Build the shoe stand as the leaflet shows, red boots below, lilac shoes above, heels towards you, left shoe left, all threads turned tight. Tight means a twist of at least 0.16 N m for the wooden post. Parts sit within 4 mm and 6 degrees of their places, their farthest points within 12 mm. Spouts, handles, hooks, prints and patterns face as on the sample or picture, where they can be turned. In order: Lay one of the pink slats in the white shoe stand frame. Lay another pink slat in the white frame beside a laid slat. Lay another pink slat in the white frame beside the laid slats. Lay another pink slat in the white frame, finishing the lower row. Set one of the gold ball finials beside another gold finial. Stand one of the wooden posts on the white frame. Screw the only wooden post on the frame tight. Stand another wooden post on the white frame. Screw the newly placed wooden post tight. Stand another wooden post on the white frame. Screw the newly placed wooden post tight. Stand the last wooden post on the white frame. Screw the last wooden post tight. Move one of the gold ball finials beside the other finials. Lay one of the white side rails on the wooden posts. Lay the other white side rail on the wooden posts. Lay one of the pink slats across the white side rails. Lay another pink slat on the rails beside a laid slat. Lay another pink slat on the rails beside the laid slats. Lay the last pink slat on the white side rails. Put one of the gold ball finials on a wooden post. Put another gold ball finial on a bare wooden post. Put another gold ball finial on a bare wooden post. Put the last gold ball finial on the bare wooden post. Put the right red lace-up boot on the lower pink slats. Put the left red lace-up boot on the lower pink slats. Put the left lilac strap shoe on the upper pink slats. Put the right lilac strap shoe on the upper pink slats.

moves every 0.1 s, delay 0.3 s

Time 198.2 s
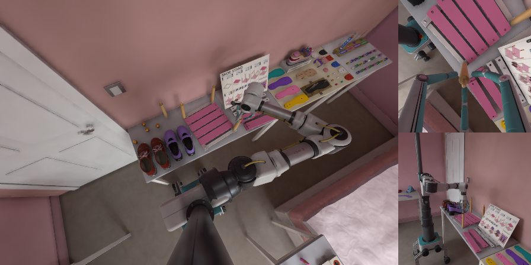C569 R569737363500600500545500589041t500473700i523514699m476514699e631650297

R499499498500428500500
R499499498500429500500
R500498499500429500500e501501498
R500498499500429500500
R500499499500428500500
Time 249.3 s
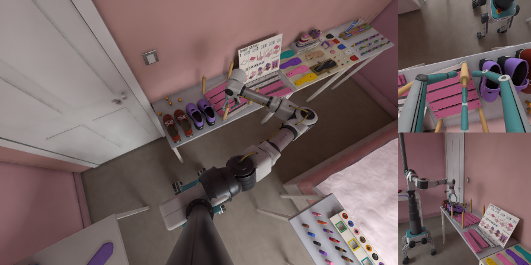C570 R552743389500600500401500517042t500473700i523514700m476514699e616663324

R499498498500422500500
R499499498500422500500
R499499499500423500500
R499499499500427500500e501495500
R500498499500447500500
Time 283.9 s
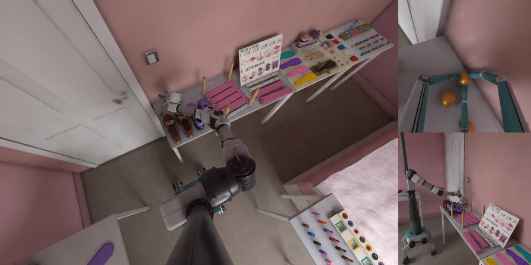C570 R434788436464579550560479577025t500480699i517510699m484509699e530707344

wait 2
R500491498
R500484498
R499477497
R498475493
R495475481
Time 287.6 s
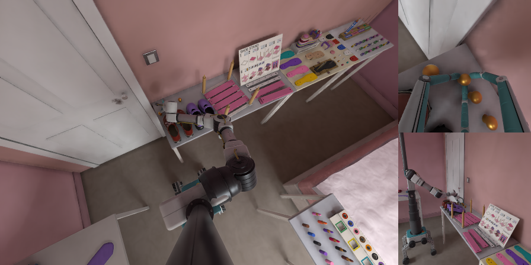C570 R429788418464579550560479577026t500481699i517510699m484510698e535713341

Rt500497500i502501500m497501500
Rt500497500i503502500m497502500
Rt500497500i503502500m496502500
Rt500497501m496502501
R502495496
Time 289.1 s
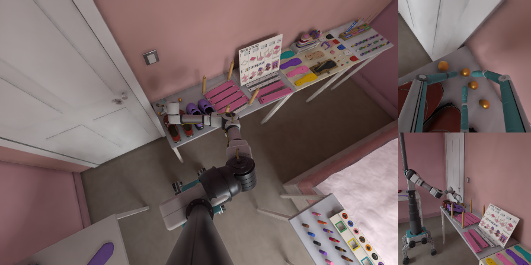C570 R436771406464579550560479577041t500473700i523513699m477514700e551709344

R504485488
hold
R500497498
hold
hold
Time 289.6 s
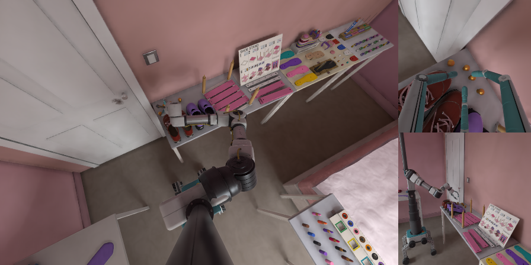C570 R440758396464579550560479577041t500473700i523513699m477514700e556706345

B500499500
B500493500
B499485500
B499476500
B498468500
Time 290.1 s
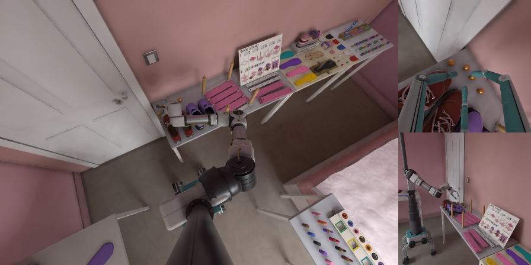C569 R441758397464579550560479577041t500473700i523513699m477514700e558706346

B498461500
B497455500
B497450499
B497444499
B497440499
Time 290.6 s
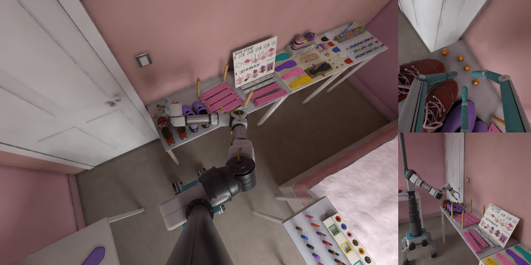C569 R443758397464579550560479577041t500473700i523513699m477514700e557706345

B496436500
B496433500
B496430499
B496428499
B496428500
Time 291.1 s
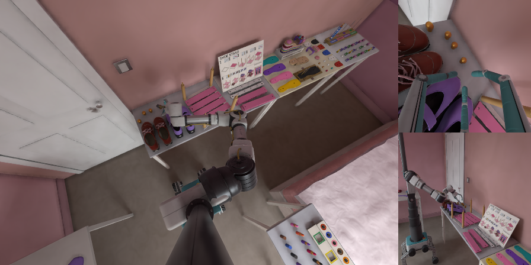C569 R442758397464579550560479577041t500473700i523513699m477514700e558706346

B496429500
B496431499
B496433499
B497437499
B497441499
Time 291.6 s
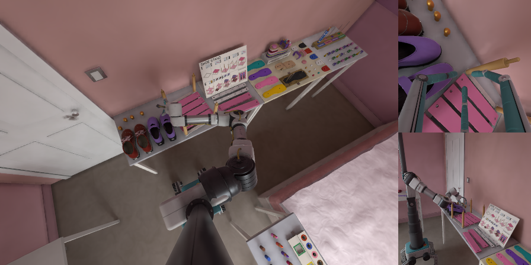C570 R441758397464579550560479577041t500473700i523513699m477514700e553706344

B497445500
B497451500
B498457500
B498464499
B498471500
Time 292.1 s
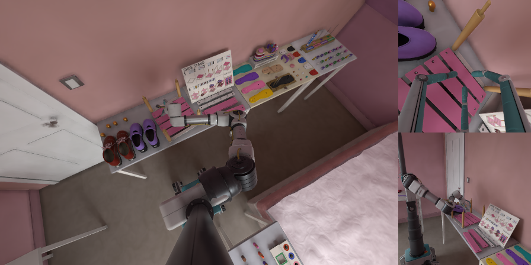C570 R440758396464579550560479577041t500473700i523513699m477514700e555706344

B499479500
B499487500
hold
hold
hold
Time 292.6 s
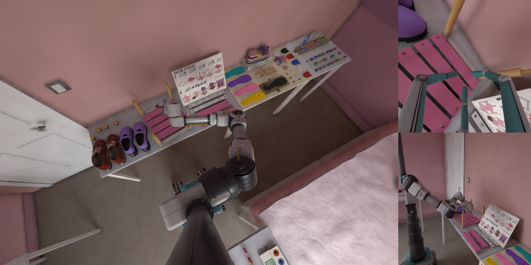C570 R438758395464579550560479577041t500473700i523513699m477514700e552706344

hold
hold
hold
R508500505502492494500t500495500i505503500m495503500 B500500500
R514502510505482487500
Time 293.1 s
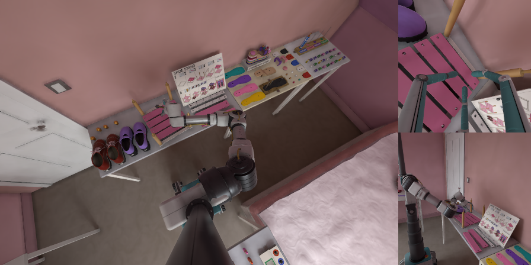C570 R440758396464579550560479577041t500473700i523513699m477514700e556706345

R523505518509468477500m496502500
R531508523511457471500i501501500e520460517
R537508527512449467500e522454517
R541508527512444466500e521454515
R542508526511441466500e518457512
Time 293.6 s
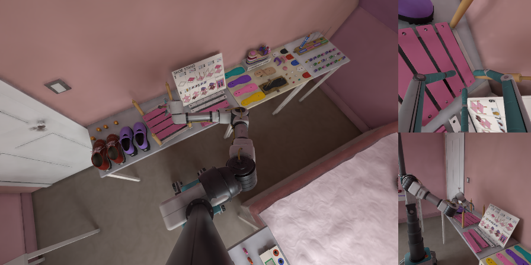C570 R447760401467582546530463588052t500468700i528516700m472516700e560698349

R543509524511440467500e516460510
R543509523510439469500
R544509522509438470500
R544508520507437471500
R545508519506436473500
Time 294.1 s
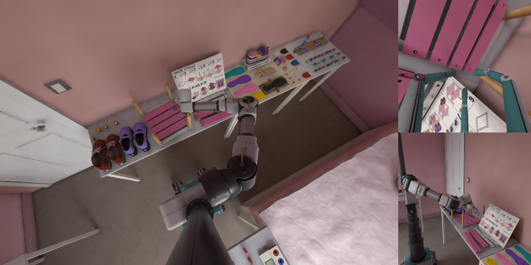C570 R464765411474590536441456567052t500468700i528516700m472516700e567681354

R545508516505435475500e506477503
R546509515504435476500e506480501
R547509513504434478500e505483501
R547509512503434479500e503487501
R547509510501433481500
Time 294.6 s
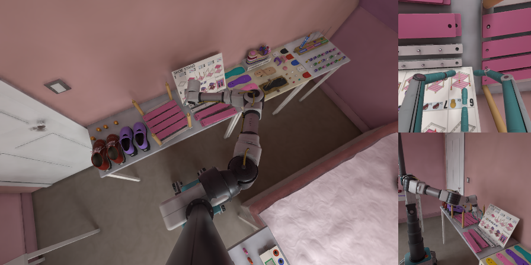C570 R483770418482595524402484487052t500468700i528516700m472516700e571671355

R547509508500433483500
R548509506498432484500
R549509505497432486500e500497500
R549509504496432488500
R547509502495434490500
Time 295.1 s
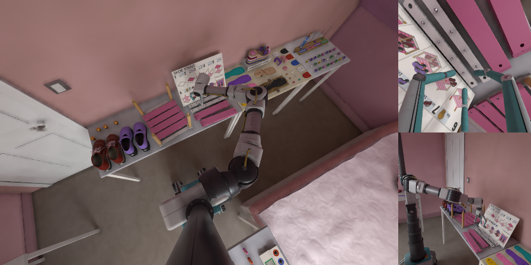C570 R503774422491599512452506412052t500468700i528516700m472516700e573667355

R540513500495444492500
R531515500496457495500
R518516499498474497500
R508515499
R502510498
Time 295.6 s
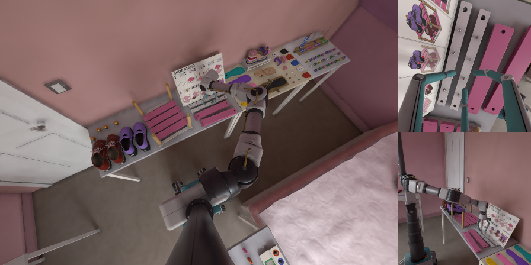C570 R522780423499600501535501406052t500468700i528516700m472516700e573668354

R500505499
hold
hold
hold
R498505498
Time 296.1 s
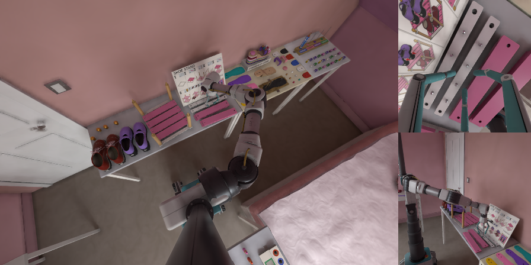C570 R524785423500600500545500411052t500468700i528516700m472516700e572671354

R498511497
R498514497
R498512498e491507502
R499511498500499500500
R499509498
R500506498
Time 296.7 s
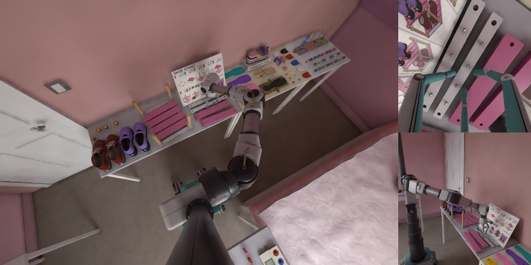C570 R523788423500600500545500411052t500468700i528516700m472516700e570673354

hold
hold
hold
Rt500503500i497499500m503498500
Rt500509500i493496500m507496500
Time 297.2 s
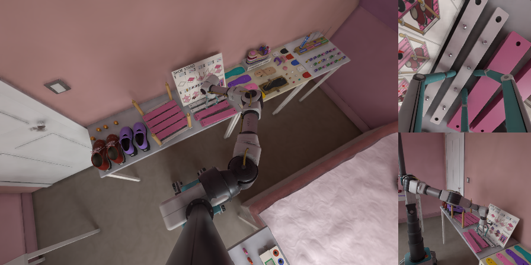C570 R523791423500600500546500411052t500468700i528516700m472516700e568674355

Rt500502499i497498499m503498499
Rt500507498i491494497m509495497
Rt500512496i485491495m515491495
Rt500517496i480488494m520488494
Rt500517496i486489496m513489496
Rt500520495i492488497m508488497
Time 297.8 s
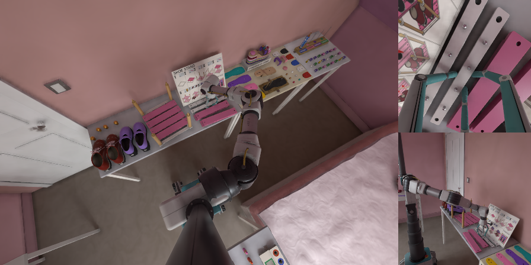C570 R523791422500600500546500411034t500473699i518512697m482512697e568674355

Rt500519496i497488498m504488498
Rt500518495i497487497m503486497
Ri497486497m503485497
hold
Ri499486497m502485497
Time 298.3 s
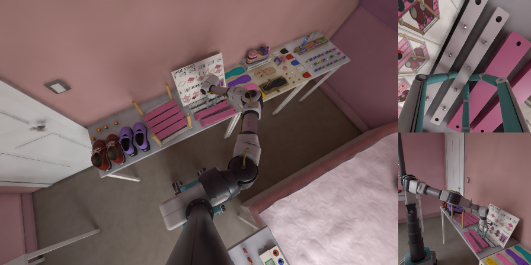C570 R523791423500600500546500411026t500474699i511511697m489511697e568674355

R499495499
R499488499i500486498m501486497
R495479499500504500500
R488472498500509500500i501486498m500486497
R474468498500514500500i501486498m499486498
R459466498500516500500e480486508
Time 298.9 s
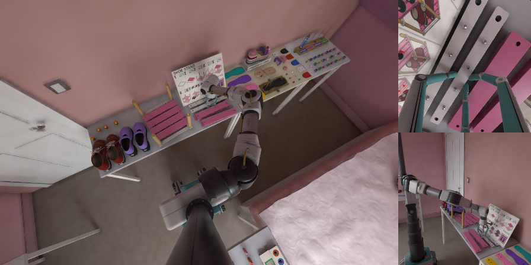C570 R523791423500600500546500411025t500472699i512510697m488510697e569673354

R446466497500516499500
R437466497500514499500
R435468497500514499500
R434469496500515500500
R433469494500516500500e455493506
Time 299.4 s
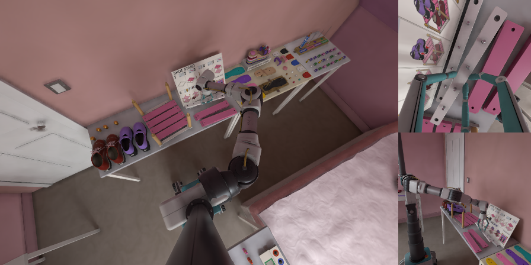C570 R509778422500600500528500404026t500472699i512509697m488509697e562667357

R433469492501517500500e454490505
R434469489501518500500e455489503
R435469486501518500500e454490502
R436468483500519500500e455489499
R437468480500519500500e454489498
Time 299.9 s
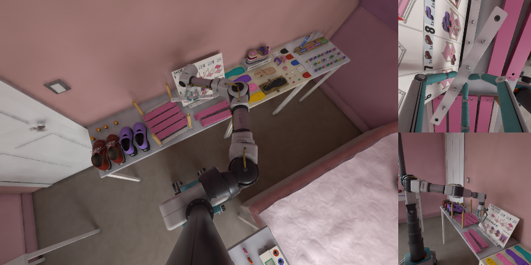C570 R485767421500600500508500400026t500472699i512509697m488509697e548664360

R438468476500519500500e457488496
R439468473500518500500e459488494
R441468470500518500500e460487493
R442468467500518501500
R444469463500519500500t500521494i501487498m498486498
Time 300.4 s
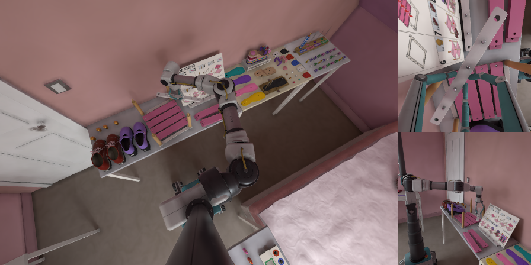C570 R457753414500600500479500402026t500472699i512509697m488509697e527658359

R446468461500519500500
R447469458500519500500
R449469456500518500500e466484489
R452470453500518500500e467483487
R454469451500517500500e470483486
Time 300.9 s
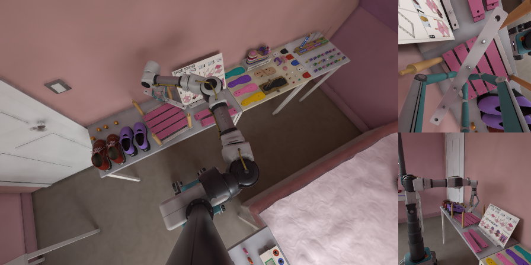C570 R434741400500600500454500411026t500472699i512509697m488509697e513652356

R456471449500516500500t500520495i489492495m511492495e470483485
R456471447500515500500
R458474448500514500500
R460479449500515500500t500518495i493489496m508489496
R466487458500515500500
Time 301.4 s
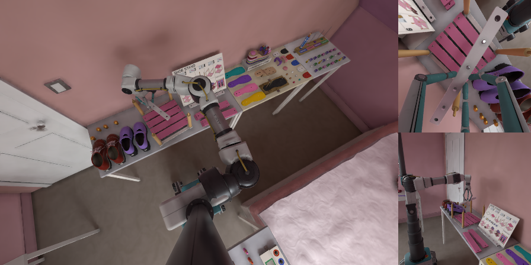C570 R415729381500600500434500425025t500473699i511510696m490510696e500644350

R475497469500516500500i494488497m506488497e480498486
R485507481500513500500
R494515490
R498517495500504501500
R500513498i495487496m506487496
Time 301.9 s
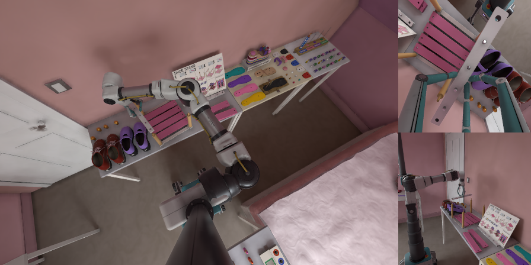C569 R401724365500600500419500441023t500474699i509511696m492511696e491642345

R500507499
R500504498
hold
Rm505487496
hold
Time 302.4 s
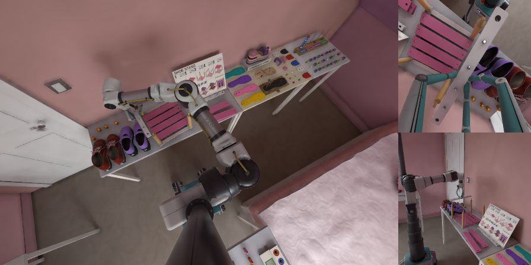C570 R400729363500600500416500445023t500474699i509511696m491511696e491644345

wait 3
R500499498i496487497m504486497
hold
hold
R506501502501500498500i493491496m508490496
R511503506502500497500
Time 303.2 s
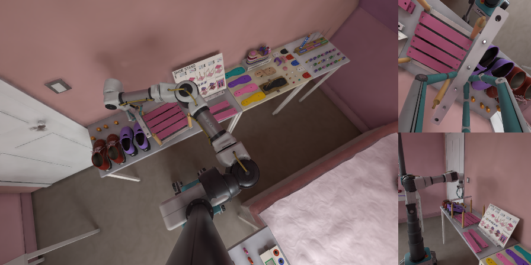C570 R400730363500600500416500445023t500473699i509510696m491510696e491645345

R514504508502500497500
R514504508502500497500
R510505505
R505506502
R502507500
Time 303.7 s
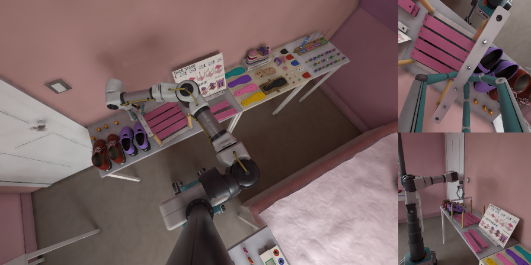C570 R404731365502600502416503445023t500474699i508511696m492511696e492645346

R500507499e498501498
Re498500498
hold
hold
hold
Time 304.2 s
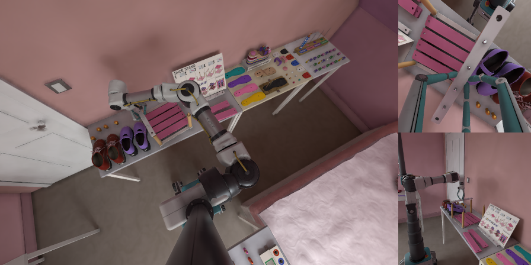C570 R406735367504600502416504445023t500474699i508511696m492511696e493646346

hold
R500503498
R500506498
R500510498
R500510499
R500511499
R500510499
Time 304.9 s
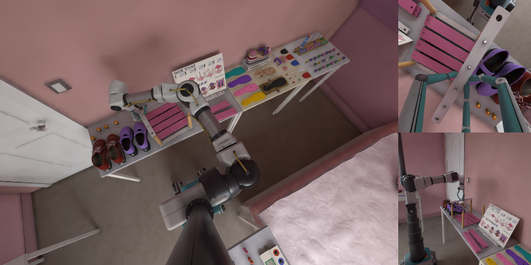C570 R406736366504600502416504445023t500474699i508511696m492511696e492646346

R500507498
hold
R499500498
hold
hold
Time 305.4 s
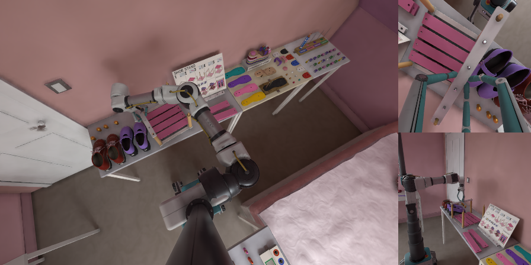C570 R406740367504600502416504445023t500474699i508511696m492511696e492649346

hold
Rt500509498i497495498m503495498
R500499499t500499500i500500501m500500501
Ri501500500m499500500
Rt500499500i502500500m498500500
Rt500499500i502501500m498501500
Rt500498500i503501500m497501500
Rt500493500i513504502m486505502
Ri515504502m485504502
R500498498t500497500i513503502m487502502
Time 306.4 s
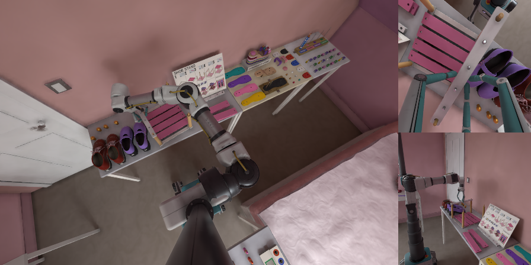C570 R406740367504600502416504445029t500470699i510513696m490513696e492649346

Rt500501500i507501501
R500493498t500503500i504500501m497500501
R499485498m498500501
R500477499500497500500i501500501
R502471500500493500500
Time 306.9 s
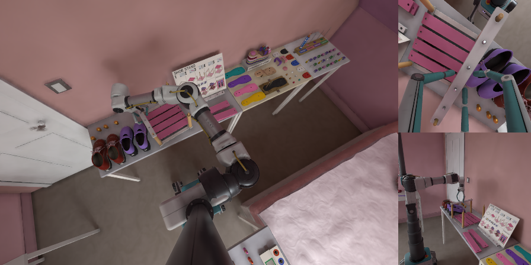C570 R406740367504600502416504445051t500466699i527516699m473516699e492649346

R511473505500487500500
R522480511499483500500e522489511
R535492519499481500500e533494517
R547504527499481500500e543498520
R554513531499481500500
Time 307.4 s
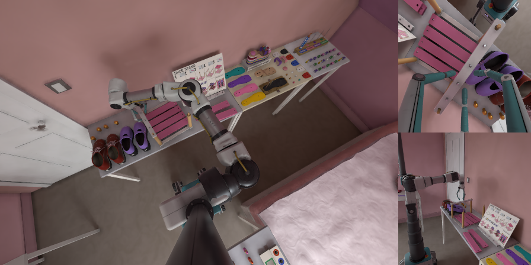C569 R409730368503600503423504436052t500467699i528517700m472516700e496644349

R557520532499482500500
R557522532499482499500
R557525532500482499500e547513514
R556526532500481499500e545513511
R556526532500481500500e545512509
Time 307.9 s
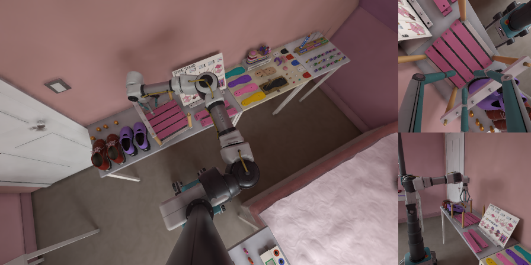C570 R427734379502600502441503419052t500467699i528517700m472516700e512644355

R557526532499481500500e544514507
R557526533499481500500e542514505
R557526533499480500500e540514503
R556525533500480500500
R557525532500480500500
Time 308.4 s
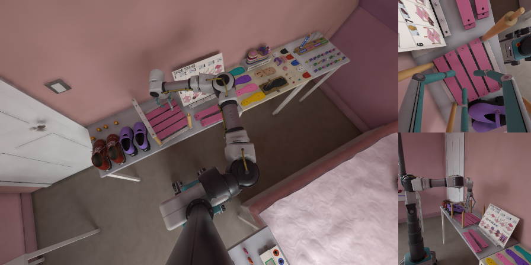C570 R452747395502600502467502406052t500467699i528517700m472516700e534651360

R557526532500481500500
R557525533500481500500
R557526532500481500500e526515498
R556525533500480500500e522512497
R557525532500480500500
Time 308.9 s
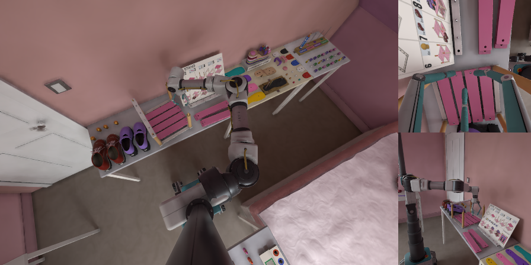C570 R475758408501600501494501400052t500467699i528517700m472516700e549657360

R556525533500480500500
R557525532500481500500
R557525532500481500500
R556525532500481500500e503521497
R551525529501482500500e498520498
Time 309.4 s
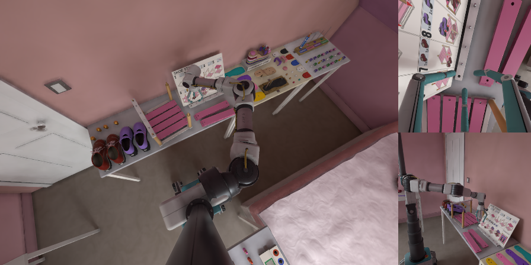C570 R498769423500600500522500402052t500467699i528517700m472516700e557663359

R541526523501485500500e491521499
R528524515501490500500
R515521507
R506515502
hold
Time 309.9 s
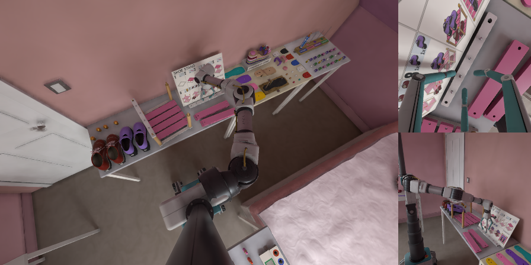C570 R517780434500600500544500410052t500467699i528517700m472516700e557670358

hold
hold
hold
hold
hold
hold
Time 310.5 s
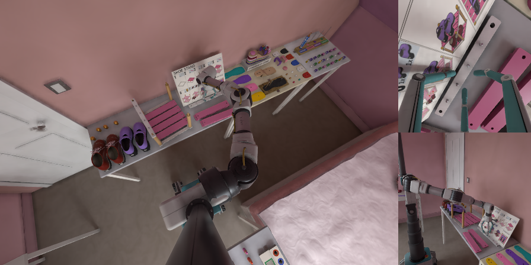C570 R519784435500600500545500411052t500467699i528517700m472516700e555673358

R499497498
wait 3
R500505497500499500500
R500511496
R500515496
R500514496
R500512497
R500510497500500500500
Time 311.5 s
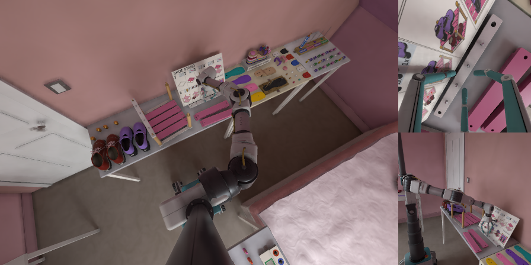C570 R519787435500600500546500411052t500467699i528517700m472516700e554675357

hold
R500503498t500499501
hold
hold
hold
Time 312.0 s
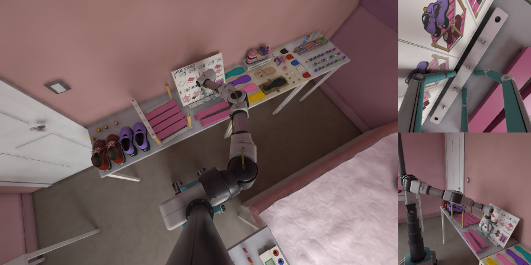C570 R519791434500600500546500411051t500468699i528517700m472516700e552678357

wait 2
Rt500503500i498498500m503499500
Rt500506500i493495500m508496500
Ri496497500m505497500
Rt500501500i496498500m504497500
Rt500502499
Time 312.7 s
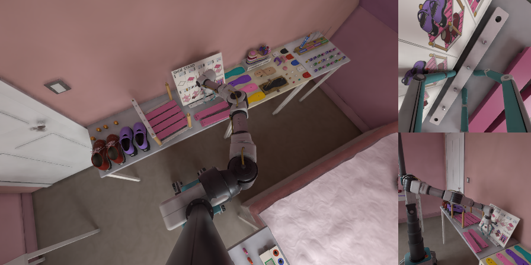C570 R519792435500600500546500411049t500469700i527515700m474515700e552679357

Rt500509497i490494497m509494497
Rt500515496i483490494m517490494
Rt500518495i481488493m520488492
Rt500518495i488488495m513488495
Rt500521494i494488497m506487497
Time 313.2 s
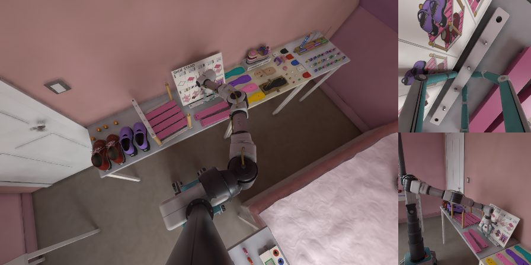C570 R519792434500600500546500411034t500473699i518512699m482512699e551679357

Rt500519495i497487498m502487498
Rm502486498
Ri497486497m502485497
Ri490490495m510489495
hold
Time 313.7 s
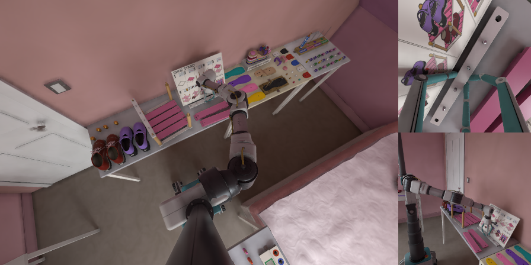C570 R519792434500600500546500411024t500473699i510511697m490511697e551679357

R499493497
R499487497i493489496
R495478493500503500500
R489472486500508500500e516479502
R481465477500514500500i494488497m507488496
